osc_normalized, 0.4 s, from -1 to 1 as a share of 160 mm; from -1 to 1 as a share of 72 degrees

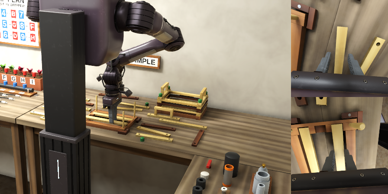R 244 -34 839, 0 -3 -100, -100 -1 0, 23. L 460 56 825, 0 0 -100, 97 25 0, 42. Base. Camera -1244 -744 1535, 89 33 -33, 36 -93 4

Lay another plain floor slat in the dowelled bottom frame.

[0.002, -0.002, -0.037, 0.027, 0.002, 0.004, 0.31, 0.002, 0.001, -0.043, -0.003, 0.001, 0.003, 0.97, 0.000, 0.000, 0.000]
